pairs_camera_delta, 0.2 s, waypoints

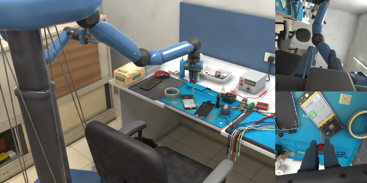R 321 -62 1927, 5 87 48, -91 -16 39, 16. L -242 -317 1980, 85 22 -47, -4 -87 -49, 35. Base. Camera 1774, -4 -87 -49

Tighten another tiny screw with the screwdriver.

R: position x=+2 y=+3 z=+2 rotation rx=+1.5 ry=+22.9 rz=+13.2 grip=-15 | L: position x=+1 y=+0 z=+0 | base forward=+0 left=+0 turn_left=+0.0
